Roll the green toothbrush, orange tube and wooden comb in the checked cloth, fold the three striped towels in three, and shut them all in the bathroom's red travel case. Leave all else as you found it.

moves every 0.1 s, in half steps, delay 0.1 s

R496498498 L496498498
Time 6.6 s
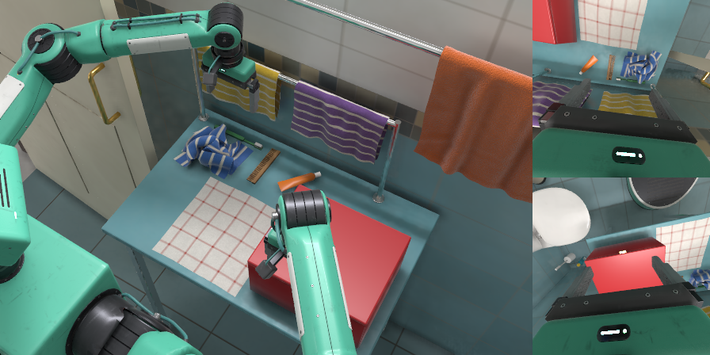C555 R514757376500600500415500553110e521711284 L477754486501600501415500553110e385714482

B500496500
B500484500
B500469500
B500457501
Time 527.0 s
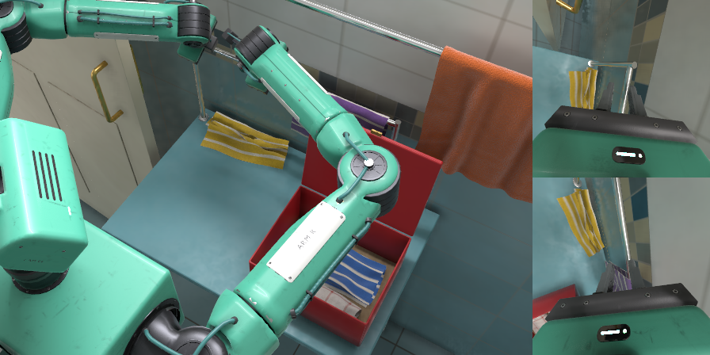C555 R502750497515586549543450575027e540701390 L456749525496581558543449574027e369690478

R481522459 L487522450
R488546473496500500495 L493548462496500500495e503516503
R495572482493500501500 L496574470491500500500e508528506
R495586487492500503495 L499586473491502500495e507538508
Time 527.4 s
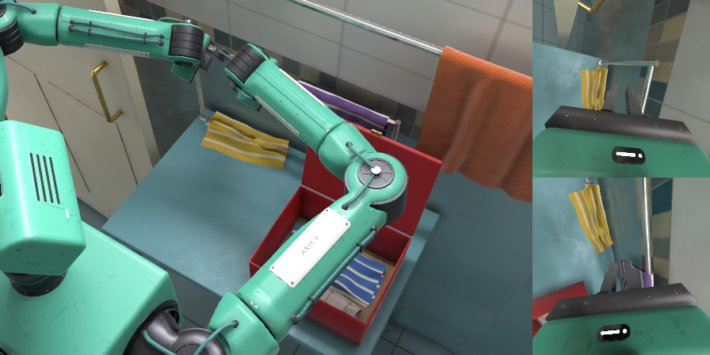C555 R498756489516587547543451576017e543702387 L454756515496582557544450575017e365692478

R494592489494500504500 L499590478492502499500e507544508
R497588492495500502500 L501586483492502499500
R500582496493500501500 L502582490491502500500
R502578501492500503496 L504578495491502500496
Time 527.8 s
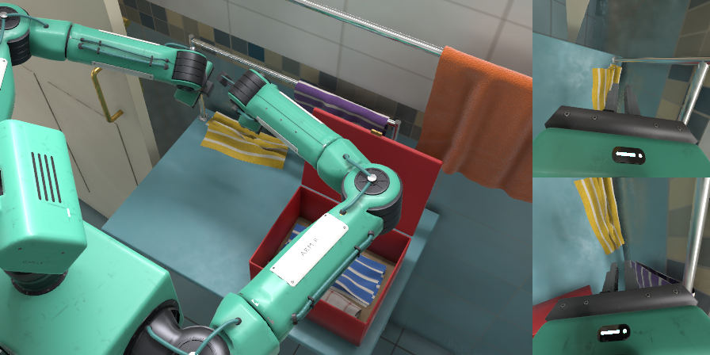C555 R497776487514590542544456578012e543712388 L454776511497586551545455578012e367700480

R506576507494500504500 L505576498491502500500
R508576510494500504500 L507576499493502501500e523540502
R509574513495500502500 L506574501493502501500e526536501
R509576515495500502494 L506574501493502501494
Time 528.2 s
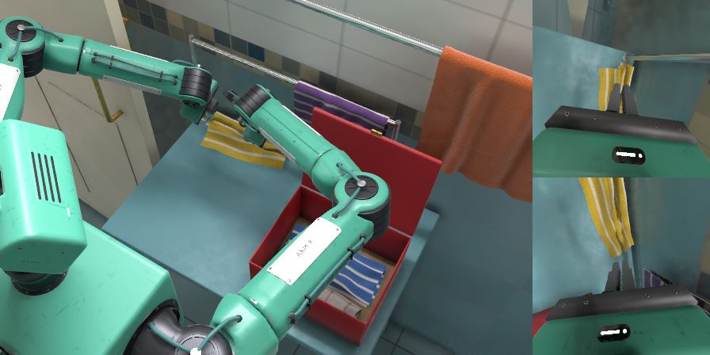C555 R499794490512592537545462581006e540721390 L455793512497589546546461580006e370709480

R510576516495502502500 L506574501494500499500
R510574516497502503500 L507574503496500500500
R510574516 L509572504
R510572518500500500500 L509568504e529542493
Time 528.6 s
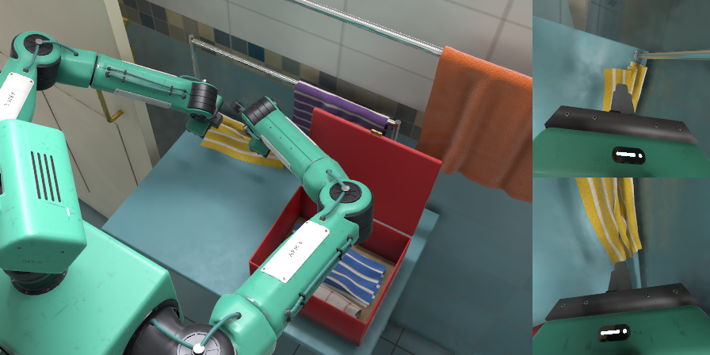C555 R501810494511594534547466581000e534731393 L457810513497591542547465581000e375719480

R510564516 L508562506e527538493
R507554514 L508554506e526536492
R506540511 L506538505e519528493
R504526506 L505524502e516520494
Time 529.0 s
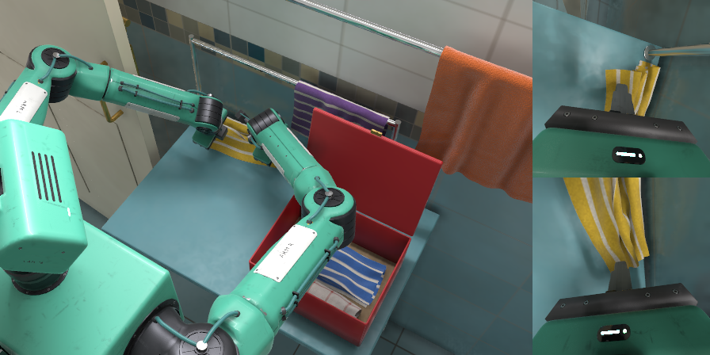C555 R503824498511594533547466582000e527740396 L459824515497591541547465581000e380727479

R502512501 L502512501e511512496
R501502498 L501502498500500500500
hold
hold
R501502498 L499500497
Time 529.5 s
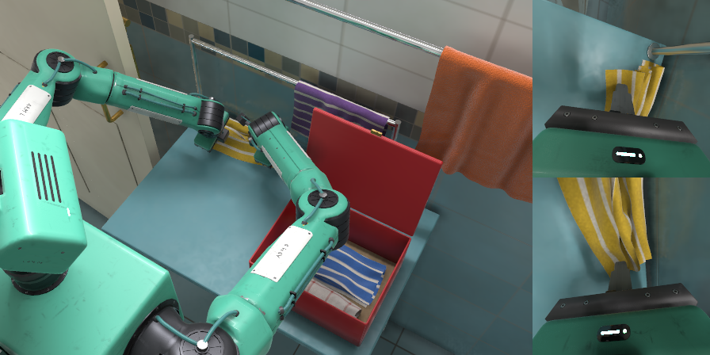C555 R503827498511594533546466582000e524742397 L459826515497591541547465581000e382729478

R499504497 L499504497498500499500
R499506497 L499506497
R499506497 L500506496
hold
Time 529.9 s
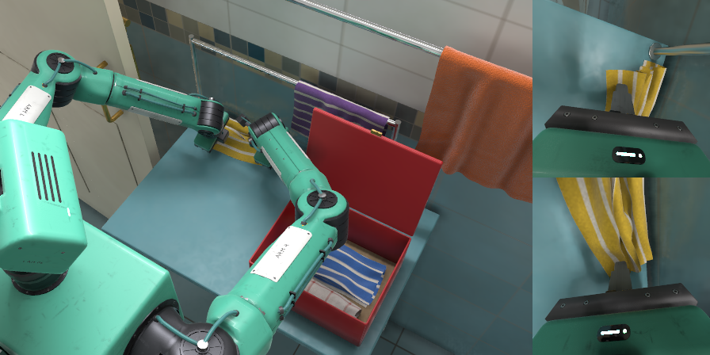C555 R503828499511594534547465581000e524743397 L459827515497591541546465582000e382730478

hold
hold
hold
hold
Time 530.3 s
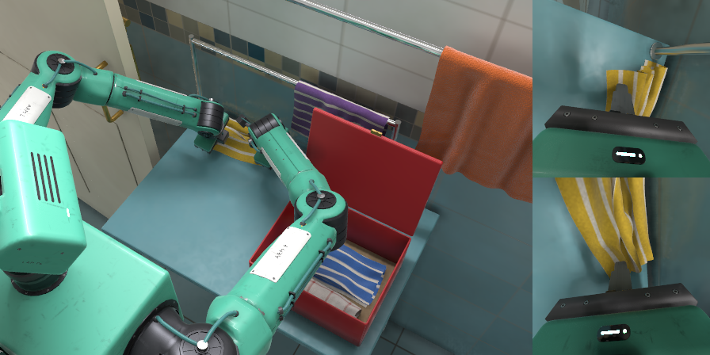C555 R503829499511594534547465581000e524743397 L459828515497591541546465581000e382730478

hold
R499502497 L501502498
hold
R500502496
R499502488 L499502493
R497504481 L498502486
R497506472499498502500 L497504477
R496506465 L496506474
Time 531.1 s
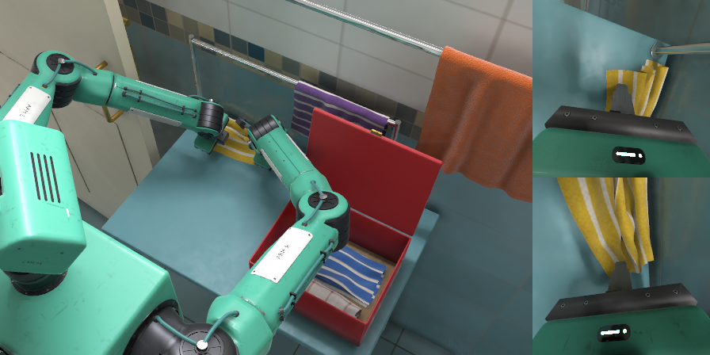C555 R503829497511593534546465581000e525743396 L459828514497591541546465581000e382730478

R495510463 L497508472
R495512463 L496510470
R495514463 L496512470
R497514463 L496514470
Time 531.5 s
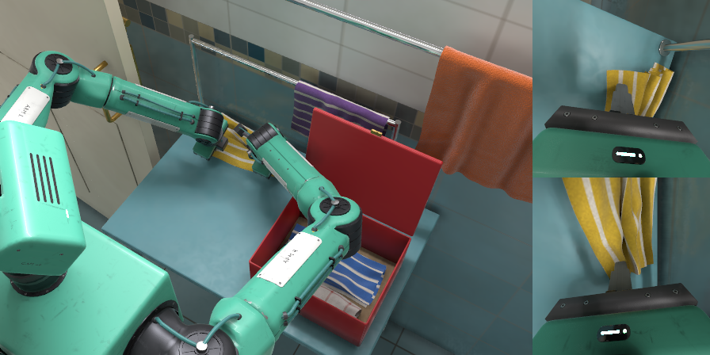C555 R502829491510593534546465582000e531743392 L459828509497591541546464581000e381730478

R498516462 L496514470
R498518460 L497516468
R499518458 L497516468
R499518458 L496516465
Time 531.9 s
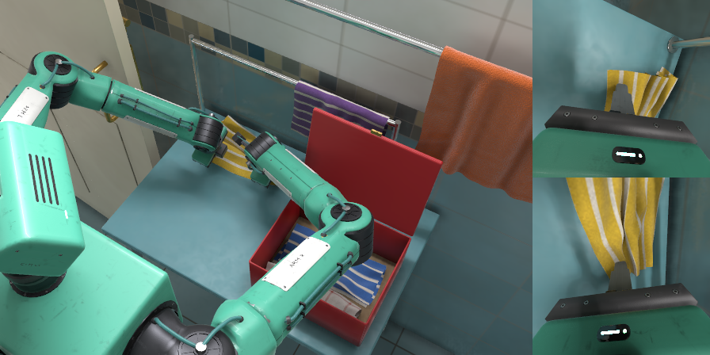C555 R501829484510593535546464582000e536742389 L459828503498591542546464581000e381731478

R498520460 L496518465
R498520460 L496518465
R497520457 L493518466
R497520457 L493518466
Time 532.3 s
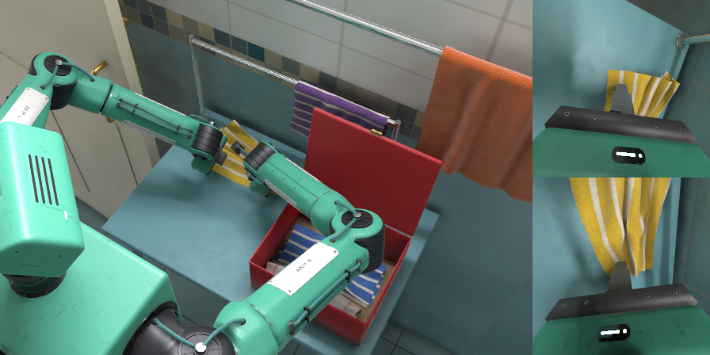C555 R500829477510593535546464581000e540741385 L459828497498591542546464581000e381731478

R494520460 L491518467
R491522461 L489520466
R489522460 L487520466
R488522457 L485520465
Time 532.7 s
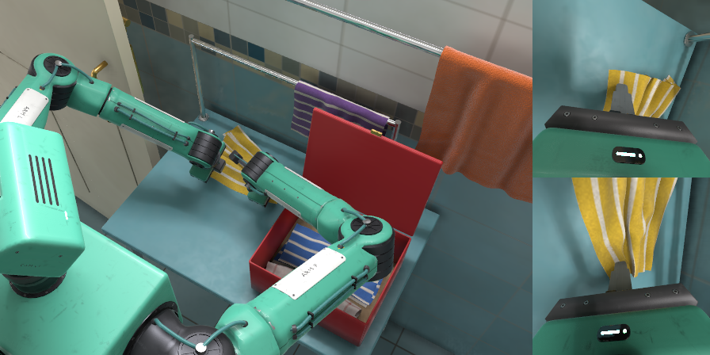C555 R499829470510593535546464581000e544741381 L458828491498591542546464581000e380732478

R488522457 L484520467
R488522459 L484518467
R488522459 L483518466
R488522459 L482520468
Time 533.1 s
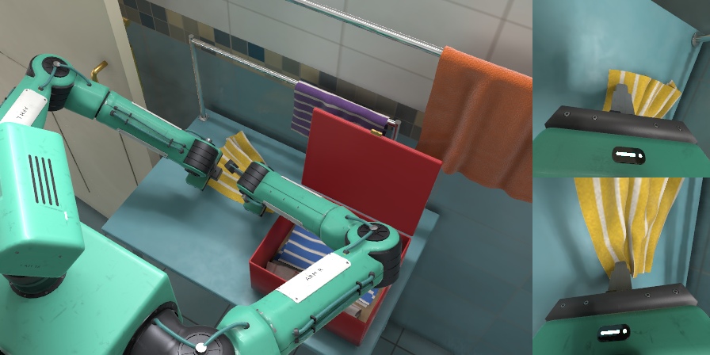C555 R497829463510593535546464581000e547742378 L456828485498591542546464581000e379732478

R486522458 L482518468
R485522460 L482518468
R486522463 L481518469
R486522467 L482518472
